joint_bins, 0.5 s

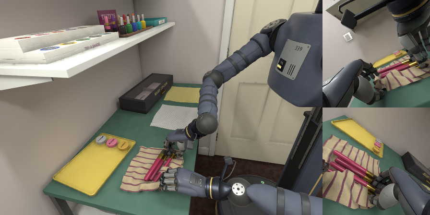R joints 56 -8 -88 71 16 -98 106, 530 91 488, 8 -5 -100, 88 -47 9, 26, tips 15 27 124, 21 67 126, 4 67 125, -12 68 121, -28 69 109. L joints -4 41 -23 102 -26 -8 73, 539 232 491, 58 -31 -75, -77 11 -63, 40, tips 15 -20 124, 21 -75 125, 4 -75 125, -13 -74 121, -27 -77 110. Torso joints 729. Base. Camera 524 623 1021, 8 -86 -50, -100 -6 -6

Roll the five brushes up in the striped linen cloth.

127 128 127 126 127 130 128 67 128 128 128 128 128 128 128 128 128 128 128 128 128 128 128 134 127 124 124 129 127 127 109 128 128 128 128 128 128 128 128 128 128 128 128 128 128 128 128 128 128 128
